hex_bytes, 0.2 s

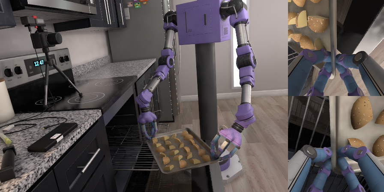R -42 691 1395, 6 98 -18, -54 -12 -83, 14, tips 0 -17 179, 16 0 180, 0 17 180, -16 0 179. L 319 697 1070, -65 74 -16, 36 49 80, 0, tips 0 9 177, 16 -1 177, 5 -10 179, -10 0 178. Camera 712, -3 27 96, 99 12 0

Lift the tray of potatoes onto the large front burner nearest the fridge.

800800800800800800FFF8008127FA7C98007F68037D07F68077FF7F9800800800800800800FFF80080080080D80680D7F37FF801800800800
